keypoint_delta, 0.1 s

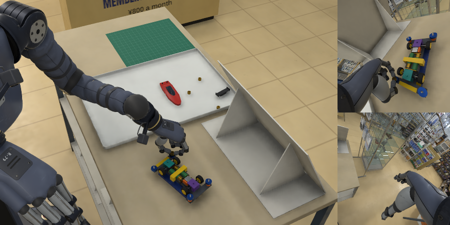R -190 542 341, 0 100 0, 91 0 -43, 96, tips 15 -12 123, 21 106 124, 4 106 125, -13 107 122, -28 104 102. L 13 977 811, 0 100 0, -100 0 -3, 1, tips 14 -35 107, 22 -57 108, 7 -45 70, -10 -41 62, -21 -40 56. Base. Camera 1010, 0 70 71, 100 0 0

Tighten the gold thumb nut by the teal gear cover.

R500500500t500500500 L500501501504501499495501499t500489495i499511495m500500500r500500500l500500500 B500500500
